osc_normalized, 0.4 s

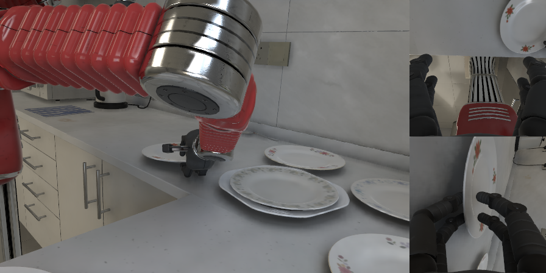R 477 -223 864, 45 79 -42, 21 36 91, 14, tips 19 -24 147, 18 6 147, -18 7 146, -18 -24 147. L 467 67 1111, 0 0 -100, 0 -100 0, 126, tips 18 74 147, 18 -74 147, -18 -74 147, -18 74 147. Camera -79 -808 1120, 70 67 -24, 70 -71 5

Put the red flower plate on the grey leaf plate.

[0.000, -0.009, 0.145, 0.293, -0.171, -0.006, 1.00, 0.000, 0.215, -0.112, 0.000, -0.246, -0.208, 0.000, -0.248, -0.200, 0.000, 0.290, -0.174, 0.000, 0.000, 0.000, 0.000, 0.000, 0.000, -1.00, 0.000, 0.000, 0.000, 0.000, 0.000, 0.000, 0.000, 0.000, 0.000, 0.000, 0.000, 0.000]
